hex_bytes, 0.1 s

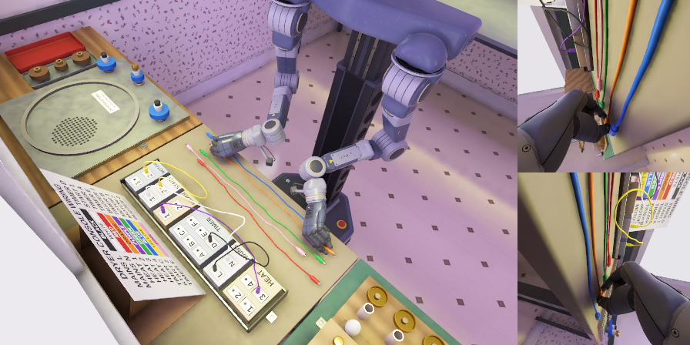R -97 909 836, -58 57 58, -72 -5 -69, 0, tips 14 39 124, 15 60 126, 7 44 64, -10 42 56, -22 42 51. L 262 909 456, 62 57 -54, 64 5 77, 0, tips 14 -39 124, 15 -60 127, 7 -44 64, -10 -41 57, -22 -41 52. Base. Camera 920, 5 78 63, 100 -7 0

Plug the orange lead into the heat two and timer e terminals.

7F88027F4800800800FFF8008008008017F07FA8008008008008008008008008007F27FF7F6800800800FFF8008008008008008008017F38088057F67F4800800800800800800
